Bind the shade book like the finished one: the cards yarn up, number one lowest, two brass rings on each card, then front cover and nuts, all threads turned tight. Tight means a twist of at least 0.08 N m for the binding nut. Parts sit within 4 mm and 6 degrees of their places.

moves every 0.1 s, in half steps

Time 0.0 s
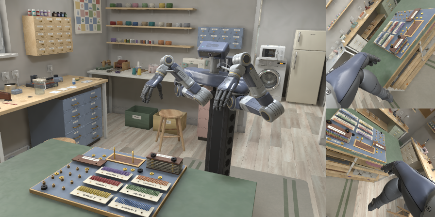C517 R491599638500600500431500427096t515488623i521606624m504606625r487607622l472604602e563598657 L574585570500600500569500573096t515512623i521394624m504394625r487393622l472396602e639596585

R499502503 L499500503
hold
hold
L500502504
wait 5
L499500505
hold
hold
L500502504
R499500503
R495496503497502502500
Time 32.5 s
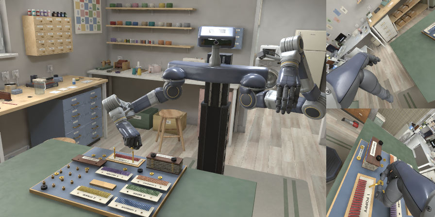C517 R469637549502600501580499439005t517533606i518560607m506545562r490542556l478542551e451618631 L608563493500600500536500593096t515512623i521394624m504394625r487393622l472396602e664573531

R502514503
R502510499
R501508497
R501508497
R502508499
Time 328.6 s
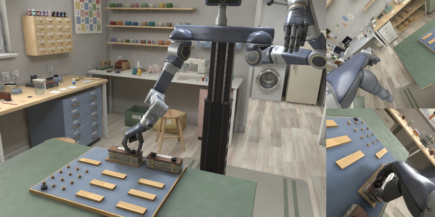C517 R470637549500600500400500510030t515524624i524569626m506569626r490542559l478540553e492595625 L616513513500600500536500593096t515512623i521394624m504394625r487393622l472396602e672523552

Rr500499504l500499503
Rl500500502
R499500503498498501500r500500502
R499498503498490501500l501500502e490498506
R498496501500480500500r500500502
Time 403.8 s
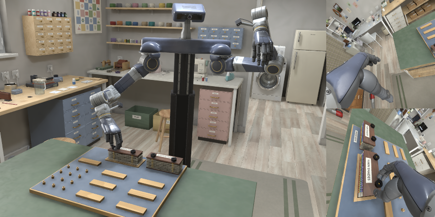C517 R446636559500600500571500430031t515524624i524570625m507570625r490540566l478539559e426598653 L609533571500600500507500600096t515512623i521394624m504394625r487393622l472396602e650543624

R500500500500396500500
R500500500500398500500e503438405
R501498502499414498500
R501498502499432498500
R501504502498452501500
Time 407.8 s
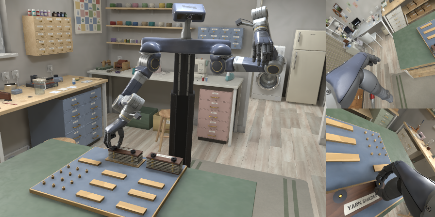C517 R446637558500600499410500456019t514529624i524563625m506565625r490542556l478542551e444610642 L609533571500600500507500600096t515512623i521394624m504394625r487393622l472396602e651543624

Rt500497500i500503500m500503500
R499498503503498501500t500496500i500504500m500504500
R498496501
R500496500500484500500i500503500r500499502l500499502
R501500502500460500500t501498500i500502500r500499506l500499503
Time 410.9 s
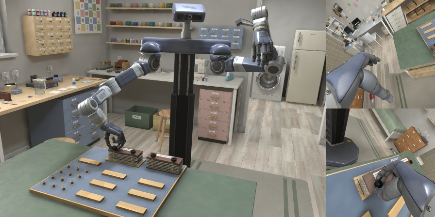C517 R446637559500600499597500523021t515528624i524564625m506565625r490540566l479539559e431580623 L609533571500600500507500600096t515512623i521394624m504394625r487393622l472396602e651543624

R499500503i500496500m500496500
Rt500499500i499500500m500501500
R499502503500506500500t500503499i499499499m500499499r500500499
R499502503500526500500t501508498i499497499m500497499r500500497l500500498
R499500503500552500500t501509498i500496499m500496499e472522550
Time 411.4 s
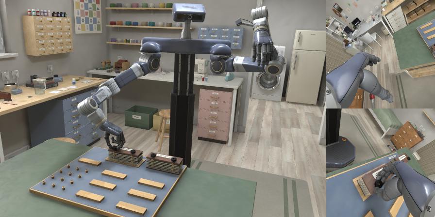C517 R446637559500600500600500510019t515530624i523563625m506564625r490540564l479539558e430582626 L609533571500600500507500600096t515512623i521394624m504394625r487393622l472396602e651543624

R499500503500578500500t501506498m500498499r500500497l501500497
R500502504500598500500t501506499m500497499r500500497
R500502504500608500500t501507499i499495499r500500497l501501498e482552602
R502502503500608500500t502508499m500496499r500500497l500500498
R501502502500604500500t502509498i499494499m500495499r500500497l500500498
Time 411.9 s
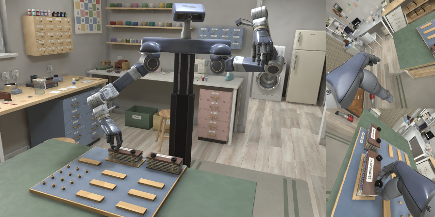C517 R446637559500600500567500426018t514531624i524563625m506564625r490540560l479540555e424595650 L609532571500600500507500600096t515512623i521394624m504394625r487393622l472396602e651543624

R501502502500600500500l500500498
R501504502500598500500r500501497l500501498
R501502502500600500500i499495498l500501498
R501502502500590500500e529530499
R501502502500574500500
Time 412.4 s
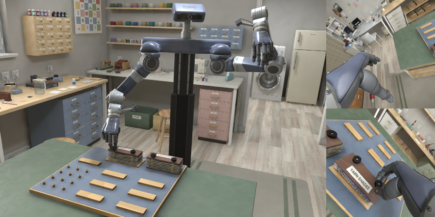C517 R446637559501600500485500401017t515530624i524562625m507563625r491541557l479540552e431605660 L609533571500600500507500600096t515512623i521394624m504394625r487393622l472396602e651543624

R501502502500556500500r499501499l500501499
R501502502501544502500
R501502502501538502500
R501502502500538500500t502509497r500502499
R501502502500538500500e506498471
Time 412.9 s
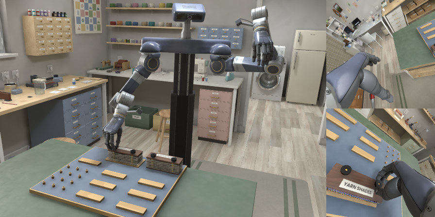C517 R446637559501600499447499415017t515531624i524562625m507563625r490542556l478541551e437610655 L609533571500600500507500600096t515512623i521394624m504394625r487393622l472396602e650543624

R501502502501536502500
R501500502501536502500
R501500502502536499500
R501502502502536499500
R501500502500536500500
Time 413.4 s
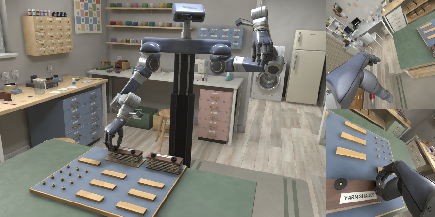C517 R446637559500600500421500438017t515531624i524562625m507563625r490543556l478541551e440609647 L609533571500600500507500600096t515512623i521394624m504394625r487393622l472396602e650543624

R501500502500536500500
R501500502500536500500t503508498m499496498
R499500503500528500500t502504499i499498499m500498499
R499502503500514500500t501500500i500501500m501500500
Rt501498500i500502500m500501500
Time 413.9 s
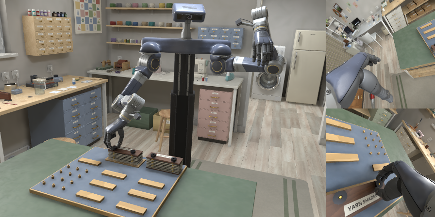C517 R446637559500600499409500459019t514529624i524563625m507564625r490543556l478541551e444609641 L609533571500600500507500600096t515512623i521394624m504394625r487393622l472396602e651543624

Rt501497500i500503500m500503500
R501502502500498500500t501496500i500504500m500504500
Rt500496500i500504500m500505500r500498502l500499501
Ri500504500r500499504l500499503
Rr500497505l501497504
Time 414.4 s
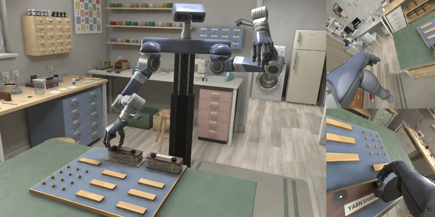C517 R447637558500600500409500458030t515525624i524569625m507570625r490541558l478540553e444609641 L609533571500600500507500600096t515512623i521394624m504394625r487393622l472396602e651543624

Rr500499506l501499505
hold
Rr500500504l500500503
R497498502500494500500e490492499
R497494502500484500500r500500502l500500502
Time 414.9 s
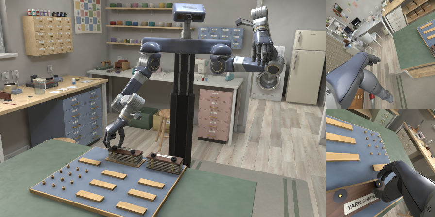C517 R446637559500600500411500455031t514524624i524570625m507570625r490540565l478539558e443609641 L609533571500600500507500600096t515512623i521394624m504394625r487393622l472396602e651543624

R497494502500474500500
R498500504500468500500r500500501
R498502504500456500500t501499501
R499502503500442500500e476498542
R499500503500442500500
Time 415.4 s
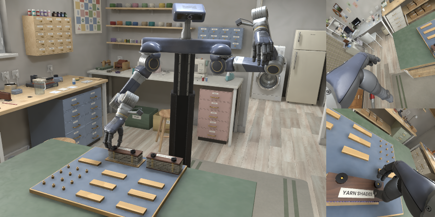C517 R446636559500600500437500423032t515523625i524570625m506570625r490540566l478539559e439609650 L609533571500600500507500600096t515512623i521394624m504394625r487393622l472396602e651543624

R499500503499454498500
R499504503499462498500
R498506501498464501500t500502500m500499500
R498506501498472501500t500506500i500496500m500495500
hold
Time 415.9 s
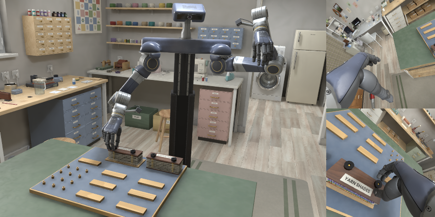C517 R446637559500600499464499407026t515527625i524568625m506567625r490540566l478539559e436609657 L609533571500600500507500600096t515512623i521394624m504394625r487393622l472396602e651543624

Rt500506500i500496500m500495500
R501502502500498500500t500505500i500496500m500495500
Rt500500499i500496500m500495500
Rt500499499i500496500m500495500
R499502503500502500500t500503499i499500500m500499499e492492495
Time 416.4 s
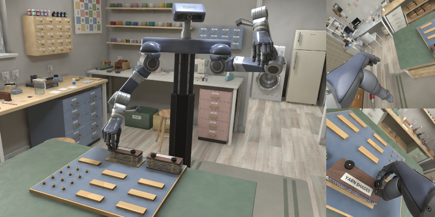C517 R446637559500600500465499406020t515528624i524563625m507562626r490540566l478539559e436609657 L609533571500600500507500600096t515512623i521394624m504394625r487393622l472396602e651543624

R499502503t501513497i499497499m500496498r500500499l501500499
R499502503500510500500t502521495i499494498m499493497r500500497l501500497
R499500503500524500500t502524492i499490497m499490496
R501500502500532500500r500500497
R500502500500534500500m500489495r500500497l500500498
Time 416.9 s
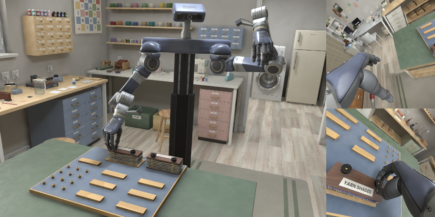C517 R446637559500600500448500414015t512532624i524563625m506562625r490540562l479539556e437609655 L609533571500600500507500600096t515512623i521394624m504394625r487393622l472396602e651543624

R500502500500534500500t505521493i498490497l500500498
R499500503500534500500t506521493r500500497l501501498
R499502503500534500500t507521493m499488495r500500497l501501498
R498502501500534500500e505494469
R498502501500534500500t508522493r500501498l500500498
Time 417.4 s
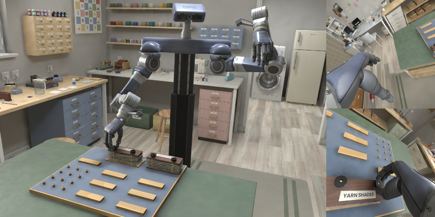C517 R446637559500600500424500435015t511532624i524562625m507562625r491540559l479540553e440610649 L609533571500600500507500600096t515512623i521394624m504394625r487393622l472396602e651543624

R498502501500534500500
R498502501500534500500
R498502501500534500500t510522492r499501499l500501499
R498502501500526500500
hold
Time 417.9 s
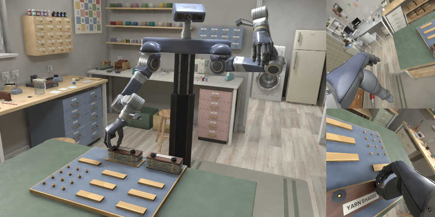C517 R446637559500600500409500458015t511532624i525562625m506562625r490541557l479541551e443609642 L609533571500600500507500600096t515512623i521394624m504394625r487393622l472396602e650543624

Rt512522492r500501499l500501499
hold
Rt511520493i497489496m499490495
Rt505510497i498495498m500495498
Rt499500500i500499500m500501500r500499501l500499501
Rt499498500i500501500m501502500
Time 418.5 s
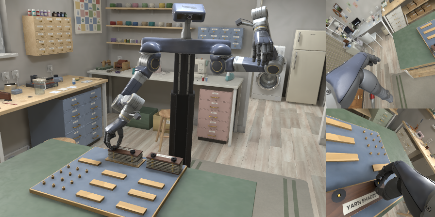C517 R446637559500600500410500457017t511531624i525564626m506562625r490541557l478541551e443609641 L609533571500600500507500600096t515512623i521394624m504394625r487393622l472396602e650543624

Rt500497500i500502500m500503500
Rt501497500i500504500m500504500
Rt502494500i500506500m500508500r500500502l501500502
Rt503494500i499504500r500498503l501499504
R499500503t503496500m500504500r500499505l500499503
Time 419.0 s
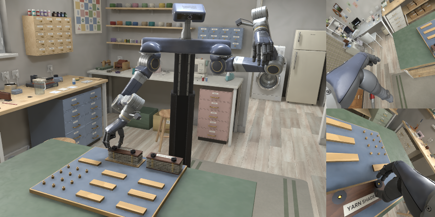C517 R446637559500600500409500458031t513524624i525570625m506570625r490540560l479540554e443609641 L609533571500600500507500600096t515512623i521394624m504394625r487393622l472396602e651543624

Rl501498503
Rl501498503
Rr500500502
Rr500500502l500500502
Rr500500502
Rr500500502
Rl500500501
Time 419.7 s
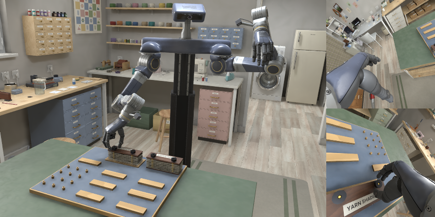C517 R446637559500600500409500458032t515523624i524570625m506570625r490540565l479539558e443609641 L609533571500600500507500600096t515512623i521394624m504394625r487393622l472396602e651543624

R499500503500494500500r500501501
R498496501500484500500
R498496501500474500500e483496515
R499500503500468500500
R499502503500456500500
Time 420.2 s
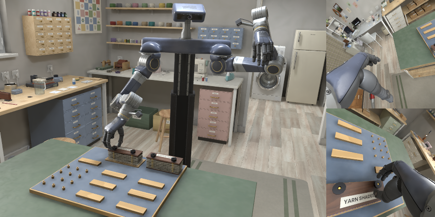C517 R446636559500600500421500439032t515523624i524570625m506570625r490540566l479539559e441609645 L609533571500600500507500600096t515512623i521394624m504394625r487393622l472396602e651543624

R499502503500442500500
R499500503499444498500e476496538
R499500503499454498500
R498502501498460501500
R498506501498464501500i500499500
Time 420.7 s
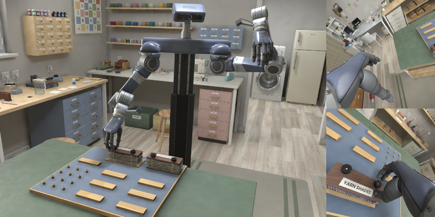C517 R446637559500600500456499410032t515523624i524570625m506570625r490540566l479539559e436609655 L609533571500600500507500600096t515512623i521394624m504394625r487393622l472396602e650543624

R499506503500474500500t500504500i500495500m500496500
R499506503502488499500
Rt500504500i500495500m500496500
R499502503500498500500t500504500i500495500m500496500
Ri500495500m500496500
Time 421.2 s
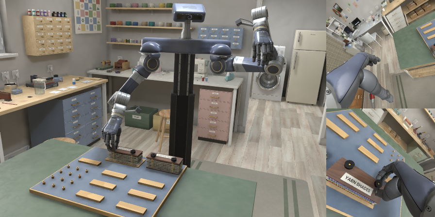C517 R446637559500600500465500406021t515528624i524563626m506565625r490540566l479539559e435609657 L609533571500600500507500600096t515512623i521394624m504394625r487393622l472396602e650543624

Rt500503500m500496500
R501500502499502498500t500499500i499500499m500495500
Rt501504499i499496499m500498499
R499502503500510500500t501513497i498492498m500495498r500500498l500501498
R499502503500524500500t502516496i499491498m500495497r500500497l501500497
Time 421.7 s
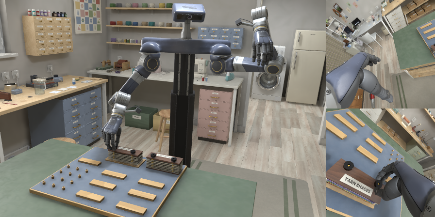C517 R446637559501600500460500408017t515530624i524561626m506562625r490541565l479539558e436609656 L609533571500600500507500600096t515512623i521394624m504394625r487393622l472396602e650543624

R501502502500532500500l501501497e507500480
R501502502498534501500i498491497m500494497r500500497l501501497
R498502501500534500500t503514496r500500497
R498502501500534500500t505514496l500500498
R498502501501534502500t506517495i498491497m500493497r500500497l500500498
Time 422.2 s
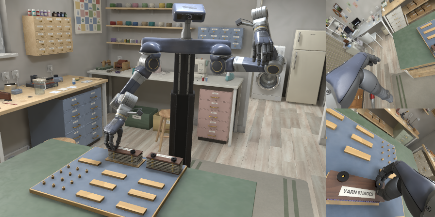C517 R446637558500600499433500426016t511531624i524560625m506562625r491540560l479540554e439610651 L609533571500600500507500600096t515512623i521394624m504394625r487393622l472396602e650543624

R498502504501534502500t508519494i498491497m500492497l500500498
R498502504500534500500t509521493i498490496m500490496r500501497l500501498
R497502502500534500500t510521493e507490468
R500502500500534500500t511521493i498489496r499501498l500501499
R500500500500534500500t512521493r499501499l500501499
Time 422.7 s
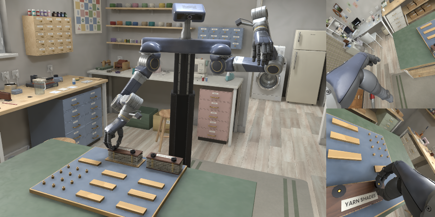C517 R446637559500600500413500451014t509531623i525560625m507562624r490541557l479541552e442609644 L609532571500600500507500600096t515512623i521394624m504394625r487393622l472396602e650543624

R501500502500524500500
R501502502500510500500
Rt514520493i496489496m499491496r500501499
hold
Rt512519493m499492497
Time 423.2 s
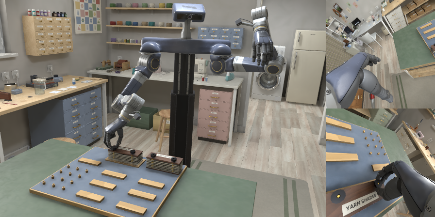C517 R446637559500600500410500457013t510532623i524562626m506560624r490543556l478542551e443609642 L609533571500600500507500600096t515512623i521394624m504394625r487393622l472396602e650543624

R502502499t507509498i499493498m500497499
Rt499500500i501499500m501501500r500499500
Rt500498500i501501500m501503500
R503502501t500497500i500502500m500504500
Rt501496500i500503499m500504500
Rt503494500i499507499m500507500r500499502l500499502
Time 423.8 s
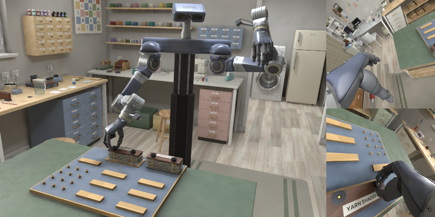C517 R446637558500600500410500457021t509528623i526564625m507564624r490542556l478542551e443609641 L609533571500600500507500600096t515512623i521394624m504394625r487393622l472396602e651543624

Rt504494501i499506500m500506501r500499506l500499503
Rt504497501m500504501l501497504
Rt503499501l501499505
Ri499500500r500500502l500500503
Ri499500500r500500502l500500503
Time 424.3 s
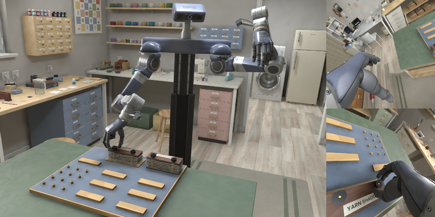C517 R446637558500600500410500457031t514524624i524570625m507570625r490540562l479539557e443609641 L609533571500600500507500600096t515512623i521394624m504394625r487393622l472396602e651543624

Rt501500500r500500502
Rr500500502l500500502
Rr500500502
Rt500499500i500501500
R499490503t500491500i500509500m500509500l501500501
R499470503t500483500i500517500m500517500
R498448504500494500500t500476500i500524500m500524500
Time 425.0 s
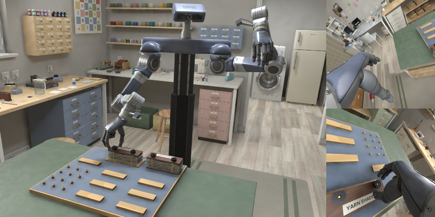C517 R446634559500600500410500457047t515516625i524578626m507578625r490540566l479539560e443608640 L609533571500600500507500600096t515512623i521394624m504394625r487393622l472396602e651543624

R496432505500484500500t500474499i500526499m500526500e473474486
R493436509500476500500t500479498i500519499m500520500e469474495
R490452511500470500500
R490464511500466500500i500503499
R492470510500464500500
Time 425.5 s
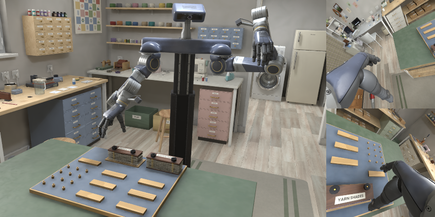C517 R444619560500600500422500437096t515488623i524605624m507606625r490540566l479539560e436604642 L609533571500600500507500600096t515512623i521394624m504394625r487393622l472396602e651543624

R492472510500464500500
R492472510500466500500i500501500
R492474510500466500500
R492476510499468498500e477486516
R495482508499478498500
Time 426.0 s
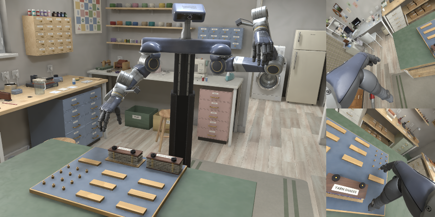C517 R442611562500600500447500416096t515487623i524606624m507606625r490540566l479539560e431602648 L609533571500600500507500600096t515512623i521394624m504394625r487393622l472396602e650543624

R499492505500490500500
hold
hold
hold
hold
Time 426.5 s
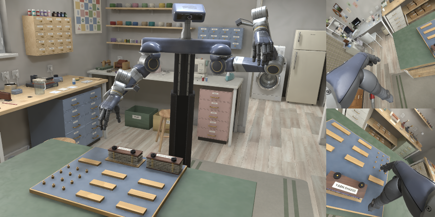C517 R442610563500600500450500413096t515487623i524606624m507606625r490540566l479539560e430601648 L609533571500600500507500600096t515512623i521394624m504394625r487393622l472396602e650543624

hold
R499502503
hold
hold
hold
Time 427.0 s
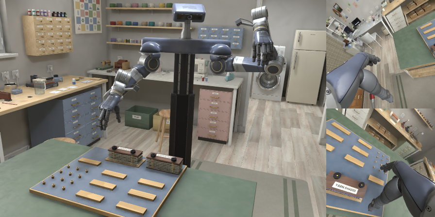C517 R442610563500600500450500413096t515487623i524606624m507606625r490540566l479539560e430601648 L609533571500600500507500600096t515512623i521394624m504394625r487393622l472396602e650543624

done
